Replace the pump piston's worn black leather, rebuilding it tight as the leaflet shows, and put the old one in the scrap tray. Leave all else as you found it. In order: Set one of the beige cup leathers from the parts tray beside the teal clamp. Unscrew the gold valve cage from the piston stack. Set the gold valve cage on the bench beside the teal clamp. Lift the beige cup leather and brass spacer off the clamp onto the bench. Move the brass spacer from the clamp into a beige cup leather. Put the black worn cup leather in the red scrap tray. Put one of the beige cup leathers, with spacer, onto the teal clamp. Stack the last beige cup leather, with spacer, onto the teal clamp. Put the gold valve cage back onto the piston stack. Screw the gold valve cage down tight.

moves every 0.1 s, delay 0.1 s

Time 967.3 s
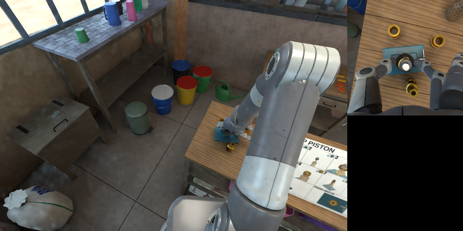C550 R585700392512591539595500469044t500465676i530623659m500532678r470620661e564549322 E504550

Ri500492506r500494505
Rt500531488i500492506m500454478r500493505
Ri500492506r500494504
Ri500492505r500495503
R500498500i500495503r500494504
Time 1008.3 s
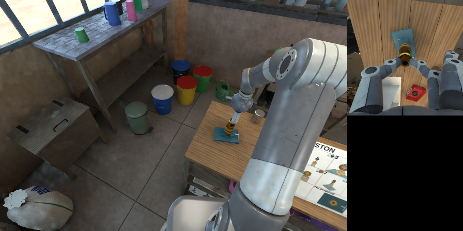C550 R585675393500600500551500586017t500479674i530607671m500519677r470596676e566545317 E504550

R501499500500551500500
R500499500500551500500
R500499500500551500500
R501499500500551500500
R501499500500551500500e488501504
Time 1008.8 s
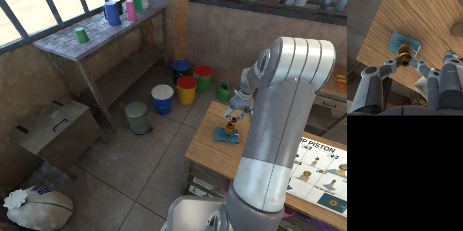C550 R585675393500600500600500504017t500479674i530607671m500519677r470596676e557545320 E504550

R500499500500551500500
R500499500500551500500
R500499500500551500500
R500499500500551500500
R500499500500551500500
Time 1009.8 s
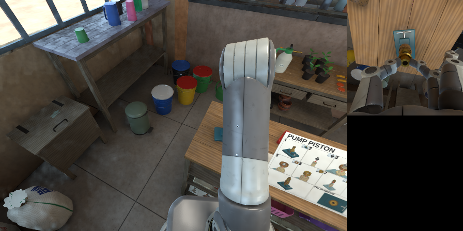C550 R585675393500600500462500407017t500479674i530607671m500519677r470596676e538549327 E504550

R500499500500528500500t500507498i500501500m500488496
Rt500499500m500501500r500501500e491504502
Rt500498500i500501499m500502500r500501500
R500500500500495500500t500497500m500502500e495502501
R500500499500478500500t500496500m500503500
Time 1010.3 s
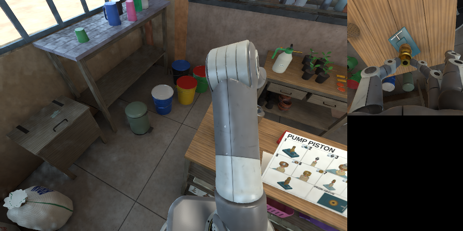C550 R585675393500600500426500433022t500477675i530606671m500522677r470596676e533552329 E504550

R500501499500459500500
R501500499500451500500i500501499r500502499
R501499500501449500500i500505497m500502500r500508496
R500500500500449500500t500499500i500508495r500513493
R500500500500450500500t500498500i500511492m500502500r500516490
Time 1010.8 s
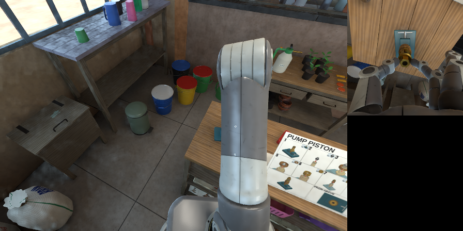C550 R585675393500600500489500401029t500473675i530608670m500525678r470599675e539549326 E504550

R500500500500450500500r500516489
R500499500500450500500t500498501i500509493r500514490
R500499500500450500500i500505496r500510493
R500500500500450500500i500505495r500506495
R500500500500450500500i500504497m500501500e520496493
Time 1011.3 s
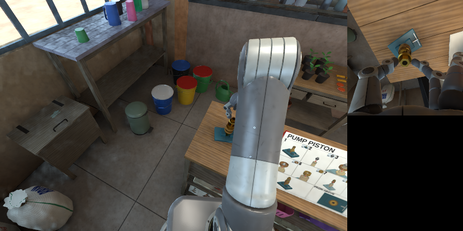C550 R585675393500600500577499436033t500471676i530621660m500527678r470622660e548546323 E504550

R500500500500450501500i500503497
R500499500500450501500r500501499
R500500500500450500500
R500500499500450500500
R500500499500450500500
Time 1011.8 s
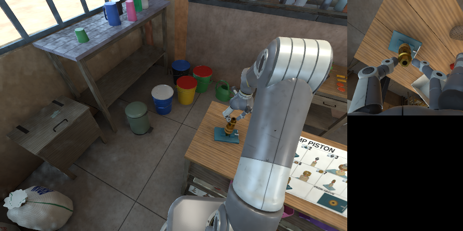C550 R585675393500600500596500528034t500470676i530625657m500527678r470624657e558545320 E504550

R500500500500450500500
R500500500500450500500
R500500500500450500500
R500500500499450500500
R500500500499450500500
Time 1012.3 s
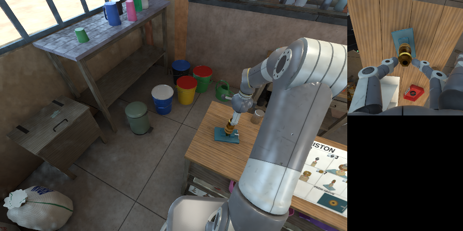C550 R585675393500600500530499595034t500470676i530625657m500528678r470624657e566545317 E504550

R500500500500450500500
R501500500500450500500
R501500500500450500500
R500500500500450500500
R500500500500451500500
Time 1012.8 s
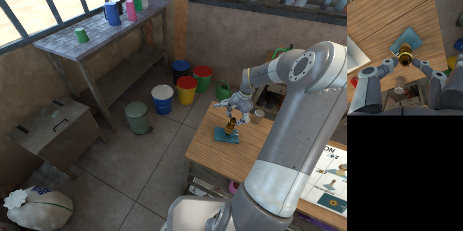C550 R585675393500600500437500578034t500470676i530625657m500528678r470624657e574546315 E504550

R500500500500450500500
R500500500500450500500e518506495
R500500500499450500500
R500500500500450500500
R500500500500450500500
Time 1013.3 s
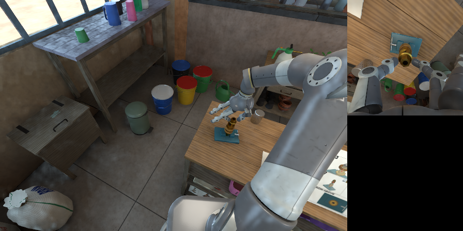C550 R585675393500600500400500491034t500470676i530625657m500528678r470624657e582549312 E504550

R500500500500454500500e517507495
R500500500500472500500
R500500500500491500500
hold
hold
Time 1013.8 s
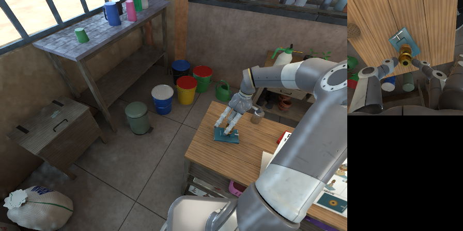C550 R585675393500600500426500433034t500470676i530625657m500528678r470624657e588551310 E504550

R501500500500500500500t500504500m500497500
R501500499500498500500t500512500m500489500
Rt500512500
Rt500501500m500499500
Rt500507496i500497503m500488495r500498502
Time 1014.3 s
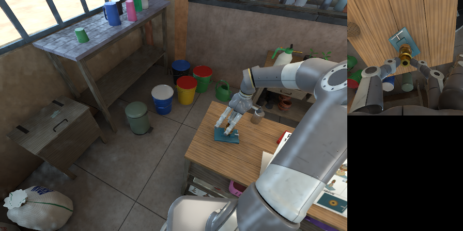C550 R585675393500600500427500432021t500477676i530625657m500521678r470624657e589551310 E504550

R499500500500504500500t500519491i500493506m500471486r500493506
R499500500500522500500t500529485i500493506m500458476r500493506
R500500500500541500500i500492506r500492506
R500499500500549500500t500529486i500492506m500458477r500492506
R500499500500550500500i500492506r500492506
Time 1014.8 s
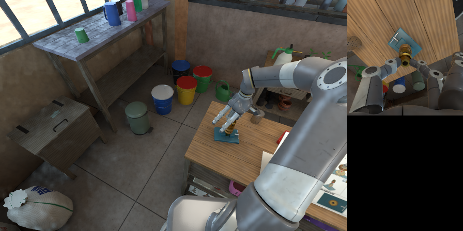C550 R585676393500600500409500459017t500479675i530617663m500519677r470617663e586550311 E504550

R500499500500551500500i500492505r500492505
R500499501500551499500i500492505r500492505
R500499501500550499500i500492505r500492505e488496503
R500499500500550500500i500492505r500492505
R501499500500550500500
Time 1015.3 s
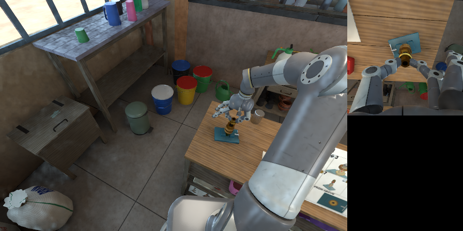C550 R585676393500600500415500553017t500479675i530605671m500519677r470605672e579548313 E504550

R501499500500550500500
R501499500500551499500
R501499500500551500500
R501499500500550500500
R501499500499550500500
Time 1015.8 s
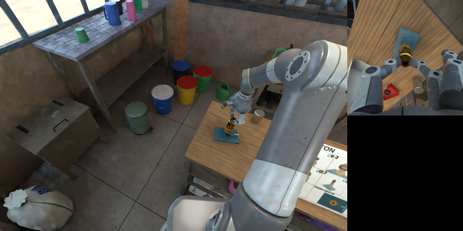C550 R585676393500600500498500600017t500479675i530599675m500519677r470599675e571546315 E504550

R501499500499550500500
R501499500500551500500
R501499499500551500500
R501499499500550500500
R501499499500550500500
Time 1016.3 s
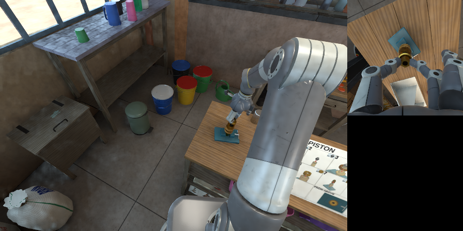C550 R585676393500600500582500557017t500479675i530599675m500519677r470599675e562545318 E504550

R501499499499550500500
R501499499499550500500e488501505
R500499499500551500500
R500499499500551500500
R500499499500550500500
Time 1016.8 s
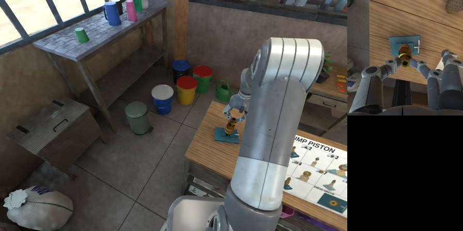C550 R585676393500600500593500464017t500479675i530599675m500519677r470599675e554546321 E504550

R500499499500550500500
R500499499500550500500
R500499499500550500500
R500499499500551500500
R499499499501550500500
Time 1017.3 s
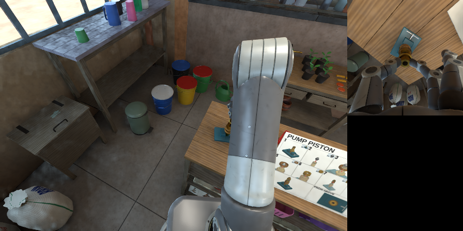C550 R585676393500600499522499402017t500479675i530599675m500519677r470599675e544548325 E504550

R499499499501550500500e484505504
R499500499500550500500
R499500500500547500500t500522490m500467484
R499499500500528500500t500508497m500488496
R500499500500508500500t500499500m500501500
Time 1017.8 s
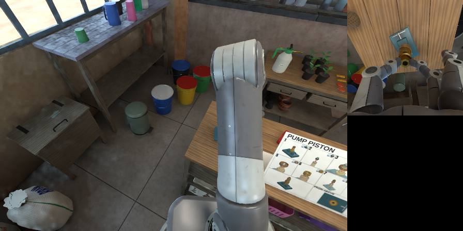C550 R585676393500600500433500426017t500479675i530599675m500519677r470599675e534551328 E504550

R500500500t500498500m500502500e493503502
R500500500500495499500t500497500m500502500e493503502
R499500500500477499500t500496500m500503500
R500500499500459500500t500495500i500512492m500505500r500512492
R502500499500451500500i500515491r500519488
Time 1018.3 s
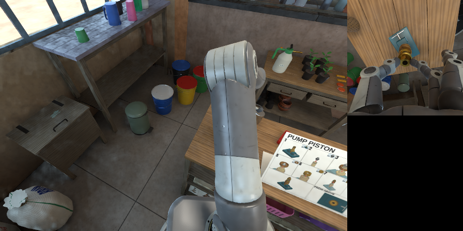C550 R585676393500600500439500421025t500475675i530599675m500523677r470599675e533552328 E504550

R500500500500449500500i500516490r500519487
R499500501500449500500i500513490m500501501r500513490
R500499500500450500500i500507494m500501501
R501499500500450501500r500505496
R500499500500450501500i500505496
